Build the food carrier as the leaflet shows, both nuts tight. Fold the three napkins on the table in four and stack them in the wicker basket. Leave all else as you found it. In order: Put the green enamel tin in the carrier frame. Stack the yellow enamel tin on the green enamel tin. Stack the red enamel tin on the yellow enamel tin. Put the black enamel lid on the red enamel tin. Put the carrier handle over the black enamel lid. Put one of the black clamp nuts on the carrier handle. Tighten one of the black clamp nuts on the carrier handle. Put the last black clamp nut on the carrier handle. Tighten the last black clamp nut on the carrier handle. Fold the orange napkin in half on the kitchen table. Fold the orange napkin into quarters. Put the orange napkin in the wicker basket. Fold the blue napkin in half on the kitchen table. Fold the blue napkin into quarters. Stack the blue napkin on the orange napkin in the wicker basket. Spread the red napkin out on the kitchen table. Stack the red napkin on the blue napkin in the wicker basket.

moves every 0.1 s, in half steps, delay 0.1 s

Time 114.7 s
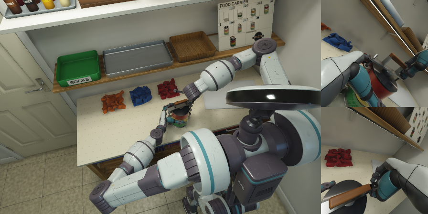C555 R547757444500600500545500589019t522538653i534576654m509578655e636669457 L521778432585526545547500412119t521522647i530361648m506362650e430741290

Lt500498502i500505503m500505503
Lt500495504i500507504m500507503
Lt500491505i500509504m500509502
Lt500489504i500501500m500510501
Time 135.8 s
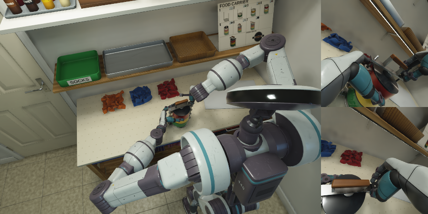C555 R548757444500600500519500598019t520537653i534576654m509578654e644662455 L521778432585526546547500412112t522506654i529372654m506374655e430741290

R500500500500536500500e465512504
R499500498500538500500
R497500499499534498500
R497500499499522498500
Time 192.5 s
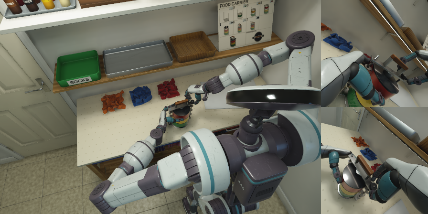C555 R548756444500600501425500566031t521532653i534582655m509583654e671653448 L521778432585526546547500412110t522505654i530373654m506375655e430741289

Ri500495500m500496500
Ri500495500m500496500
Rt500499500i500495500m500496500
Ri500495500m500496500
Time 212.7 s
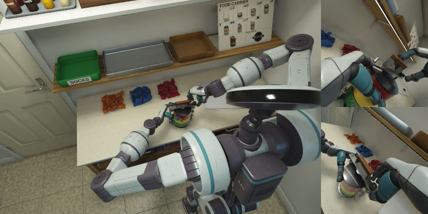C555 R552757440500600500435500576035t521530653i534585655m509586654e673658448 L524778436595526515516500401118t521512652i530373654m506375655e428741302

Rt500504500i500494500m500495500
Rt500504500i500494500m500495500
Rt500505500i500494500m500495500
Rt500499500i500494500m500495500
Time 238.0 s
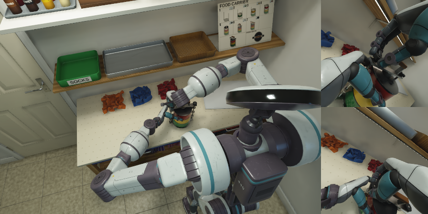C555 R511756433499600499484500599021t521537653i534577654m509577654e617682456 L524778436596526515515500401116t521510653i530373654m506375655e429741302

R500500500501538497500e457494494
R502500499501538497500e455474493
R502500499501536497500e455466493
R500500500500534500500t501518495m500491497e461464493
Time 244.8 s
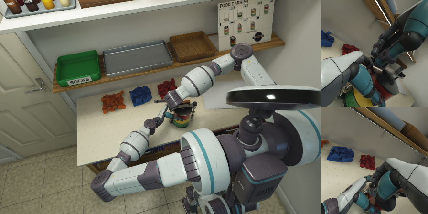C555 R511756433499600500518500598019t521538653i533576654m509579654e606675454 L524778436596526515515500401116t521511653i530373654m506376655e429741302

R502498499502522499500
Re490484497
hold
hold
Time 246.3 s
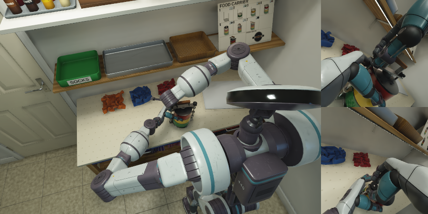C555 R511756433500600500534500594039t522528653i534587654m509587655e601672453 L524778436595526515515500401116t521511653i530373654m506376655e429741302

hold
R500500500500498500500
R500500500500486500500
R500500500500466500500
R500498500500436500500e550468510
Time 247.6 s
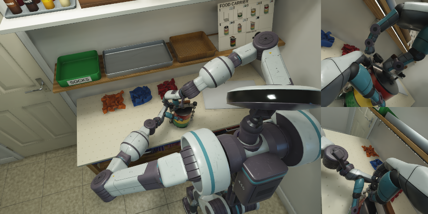C555 R511756432501600501418500557042t521527653i534588654m509589655e633658455 L524778436595526515515500401116t521511653i530373654m506376655e429741302

hold
R500500500498498501500
Rt500503500m500498500
R500500500t500506500i500496500m500494500
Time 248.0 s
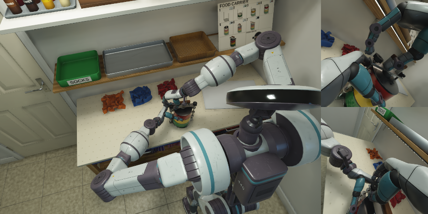C555 R511756432500600500412500547042t521527653i534588654m509589655e636658455 L524778436596526515515500401116t521511653i530373654m506376655e429741302

hold
Rt500505500m500494500
Rt500504500i500496501m500494500
Rt500504500m500494500
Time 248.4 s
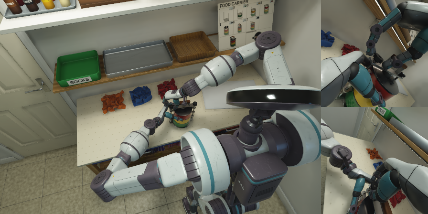C555 R511756432500600500412500547031t522533653i534584654m509583655e636658455 L524778436596526515515500401116t521511653i530373654m506376655e429741302

Rt500504500i500496500m500494500
Rt500504500i500493499m500500499
Rt500499500i500493500
Ri500495500
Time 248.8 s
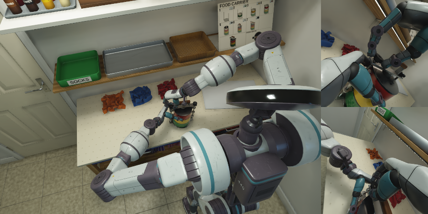C555 R511756432500600500412500547024t522536654i534580655m510580656e636658455 L524778436596526515515500401116t521511653i530373654m506376655e429741302

Rt500501500i500501500m500499500
Rt501511497i499496498m499494498
Rt501519495i499493497m499491497
Rt501519494i499492497m499490496
R500500500500504500500t501518495
R500500500500516500500
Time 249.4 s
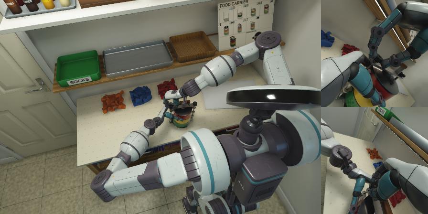C555 R512756432500600500412500547019t522538653i534575654m509580654e636658455 L524778436595526515515500401116t521511653i530373654m506376655e429741302

R498500501500530500500e482508502
R499500503502538499500
R501500502502540499500t502519494i498492497m500490496
R501500502502538499500t502522493i498491497m500489496
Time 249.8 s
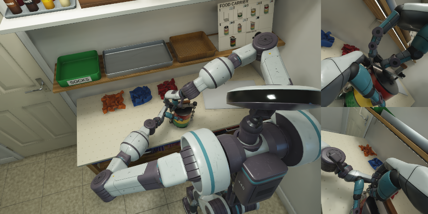C555 R511756432500600500424500565019t521538653i534575654m509579654e633660456 L524778436595526515515500401116t521511653i530373654m506376655e429741302

R501500502502538499500t503524492i498489497m499488496e464506500
R501500502502538499500m499488495
R500500500499540498500
R500500500499540498500t502524492e457508498
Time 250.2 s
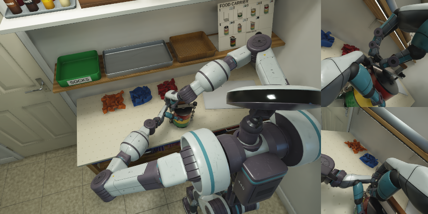C555 R511756432499600500446500584018t522539653i534575654m508579654e626662456 L524778436596526515515500401116t521511653i530373654m506376655e429741302

R500500500502538499500
R500500500502538499500
R500500500501538497500e456508497
R501500502501538497500
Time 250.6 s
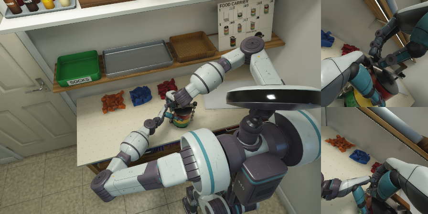C555 R511756432499600500472500596018t521539653i534575654m508579654e619665456 L524778436596526515515500401116t521511653i530373654m506376655e429741302

R500500500501538497500
R502500499499540498500e462512495
R502500499500538500500
R503500501502538499500
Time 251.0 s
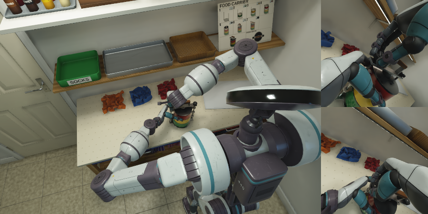C555 R511756433499600500500500600018t522539653i534575654m508579654e610668455 L524778436596526515515500401116t521511653i530373654m506376655e429741302

R502500499501538497500
R500500500499538498500e466516493
R500500500499536498500
R502498499501524497500
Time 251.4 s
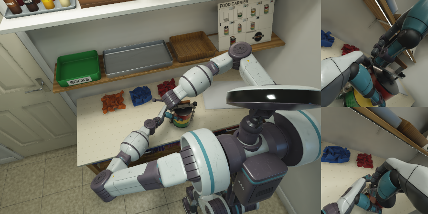C555 R511757433499600500525500597018t522539653i534575654m508579654e604672453 L524778436596526515515500401116t521511653i530373654m506376655e429741302

hold
R502500499500500500500
hold
hold
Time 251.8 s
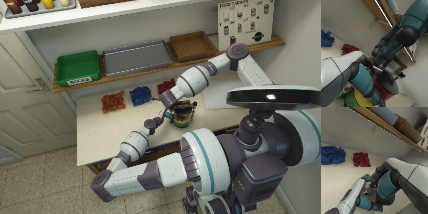C555 R511756433500600500535500594018t522539653i534575654m508579654e601673453 L524778436595526515515500401116t521511653i530373654m506376655e429741302

Rt501518495i498491497m500492497
Rt500506498i499497499m500497499
Rt500499500i500501500m500501500
hold
Ri500501500m500501500
Rt500500499i500501500
Rt500498500i500503500m500503500
Rt500493500i500509500m500507500
Rt500489500i500513500m500510500
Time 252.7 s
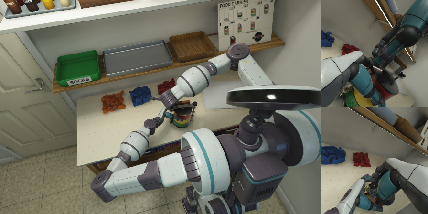C555 R511756433500600500535500594024t522536653i534578655m508581654e601673453 L524778436595526515515500401116t521511653i530373654m506376655e429741302

Rt500492500i499510500m500506500
Rt500496500i499504500
hold
R500500500500498500500i500499500
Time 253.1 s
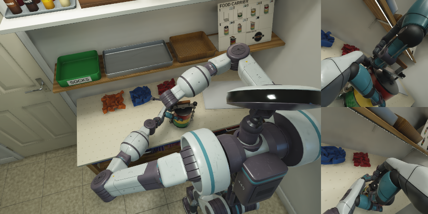C555 R511756433500600500535500594043t522527653i534590655m509590654e601673453 L524778436595526515515500401116t521511653i530373654m506376655e429741302

R500500500500484500500t500501500i500499500
R500498500500466500500
R501498502500436500500e550466510
R501500502498412501500e579456512
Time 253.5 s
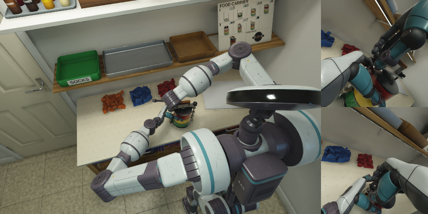C555 R511756432500600500523500597042t522527653i534589655m509589654e604672453 L524778436596526515515500401116t521511653i530373654m506376655e429741302

R503500501499398503500
R503498501499394503500e610468509
R502500499497394503500e610470505
R500498500497400503500
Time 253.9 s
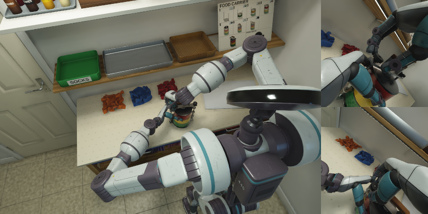C555 R511757433501600501455500589042t522527653i534589655m508589654e621664456 L524778436595526515515500401116t521511653i530373654m506376655e429741302

R502496499497422503500e573478497
R502496499498450505500
R500498500497476503500
R499500503499492503500
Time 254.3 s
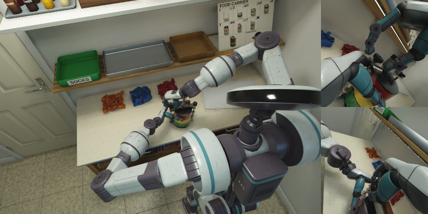C555 R512756432500600501413500549042t522527653i534589655m508589654e635658455 L524778436595526515515500401116t521511653i530373654m506376655e429741302

hold
Ri500499500m501499500
Rt500504500i500495500m501495500
hold
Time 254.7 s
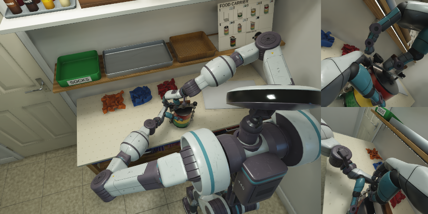C555 R511756432500600501412500547041t522527653i533588655m509589654e636659455 L524778436595526515515500401116t521511653i530373654m506376655e429741302

Ri500495500m500495500
Rt500503500i500495500m500495500
Rt500503500i500495500m500495500
Rt500503500i500495500m500495500
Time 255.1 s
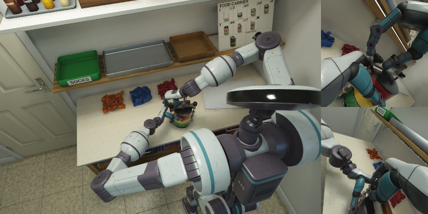C555 R511756432500600500412499547030t522532653i534582655m509582654e636659455 L524778436595526515515500401116t521511653i530373654m506376655e429741302

Rt500503500i500495500m500495500
Rt499503500i500495500m500499500
Rt499504500i500495500
Rt499500500i500499500m500498500
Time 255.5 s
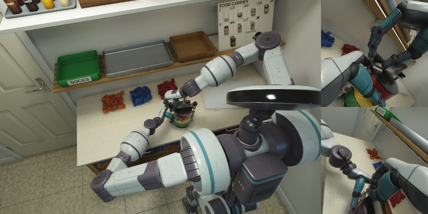C555 R511756432500600500412499547023t522534653i534576655m509579655e636659455 L524778436595526515515500401116t521511653i530373654m506376655e429741302

Rt501509498i499496499m499493498
Rt502516495i499493497m499490496
Rt502518495i499492497m499490496
R500500500500502500500t502519495i499491497m500489496
R500500500500516500500
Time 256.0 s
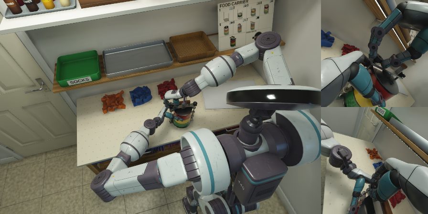C555 R511756432500600500412500547020t522536653i534574654m509578654e636659455 L524778436596526515515500401116t521511653i530373654m506376655e429741302

R500500500499530498500t502519495e482508502
R500502500499538498500i498491497
R500502500500540500500t502522493i498490496m499487495
R500500500500540500500t502524492i497489496m499486494e467510501
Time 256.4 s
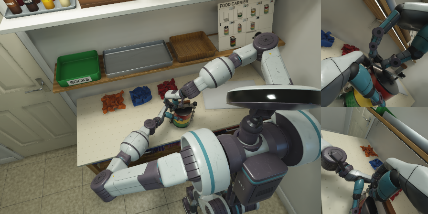C555 R511756432500600500422500563019t522537653i534574654m510578655e633661456 L524778436595526515515500401116t521511653i530373654m506376655e429741302

R500500500502538499500
R500500500501538497500
R500500500501538497500e460508500
R500500500502538499500
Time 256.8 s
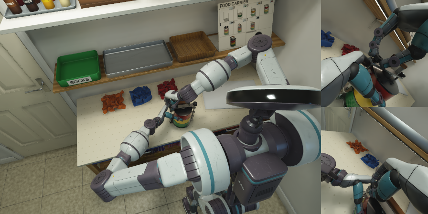C555 R511756433500600500443500582019t522537653i533574654m509578654e627663456 L524778436596526515515500401116t521511653i530373654m506376655e429741302

R502500499502538499500e459506498
R502500499499540498500
R500500500499540498500
R500500500501538497500e458510496
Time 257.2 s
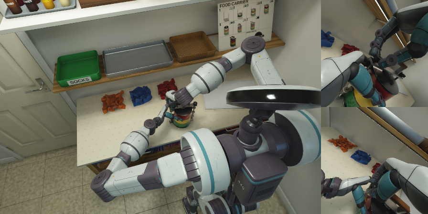C555 R511756433499600500468500595019t522537653i533574654m509578654e619666456 L525778436595526515515500401116t521511653i530373654m506376655e429741302

R502500499502538499500
R502500499502538499500
R501500497499538498500e462512495
R500500500499538498500
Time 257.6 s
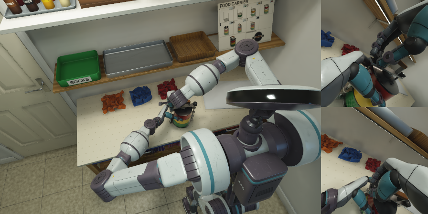C555 R511756433499600500496500600019t522537653i533574654m509577654e611669455 L525778436596526515515500401116t521511653i530373655m506376655e429741302

R500500500501538497500
R500500500501540497500
R499500498500536500500e470516494
R501500497500522500500
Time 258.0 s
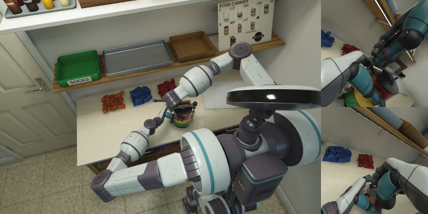C555 R511756433500600500525500597019t522537653i533574654m509577654e604673454 L524778436595526515515500401116t521511653i530373655m506376655e429741302

hold
hold
Rt501518495i499491497m499490496
Rt500506499i500497499m500496499
Rt500499500i500501500m500501500
